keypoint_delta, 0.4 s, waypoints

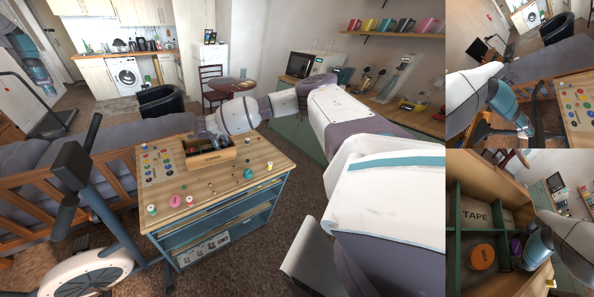R 14 566 660, 36 93 -11, 37 -4 93, 29, tips 21 24 153, 22 92 155, 9 54 92. L -491 130 430, 0 100 0, 73 0 -68, 119, tips 22 14 152, 30 -130 154, 6 -130 154. Camera 621, 0 64 77, 100 0 0

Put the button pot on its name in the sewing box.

R504434495502499504499500495t500500500i500500500m500500500 L500500500501499499501500499
